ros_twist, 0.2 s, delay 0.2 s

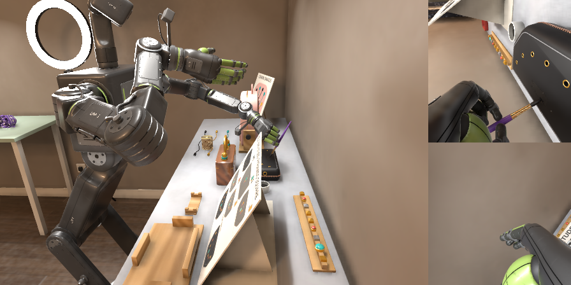R 412 -20 509, 45 89 -2, 82 -43 -38, 96, tips 15 -12 123, 21 106 124, 4 106 125, -13 107 122, -28 104 102. L 567 336 117, 82 3 -57, -6 100 -3, 0, tips 18 -35 107, 19 -54 108, 7 -45 63, -10 -43 56, -22 -42 51. Base. Camera 557 -863 577, -21 91 -35, 98 21 -5

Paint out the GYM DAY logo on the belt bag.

right_twist: {linear: {x: 0.000, y: 0.002, z: 0.000}, angular: {x: 0.00, y: 0.00, z: 0.00}}
right_gripper: {position: 0.096}
right_thumb: {thumb_x: 0.000, thumb_y: 0.000, thumb_z: 0.000}
right_index: {index_x: 0.000, index_y: 0.000, index_z: 0.000}
right_middle: {middle_x: 0.000, middle_y: 0.000, middle_z: 0.000}
right_ring: {ring_x: 0.000, ring_y: 0.000, ring_z: 0.000}
right_little: {little_x: 0.000, little_y: 0.000, little_z: 0.000}
left_twist: {linear: {x: -0.002, y: 0.021, z: 0.002}, angular: {x: 0.00, y: 0.00, z: 0.00}}
left_gripper: {position: 0.000}
left_thumb: {thumb_x: 0.000, thumb_y: 0.000, thumb_z: 0.000}
left_index: {index_x: 0.000, index_y: 0.000, index_z: 0.000}
left_middle: {middle_x: 0.000, middle_y: 0.000, middle_z: 0.000}
left_ring: {ring_x: 0.000, ring_y: 0.000, ring_z: 0.000}
left_little: {little_x: 0.000, little_y: 0.000, little_z: 0.000}
cmd_vel: {linear: {x: 0.000, y: 0.000}, angular: {z: 0.00}}
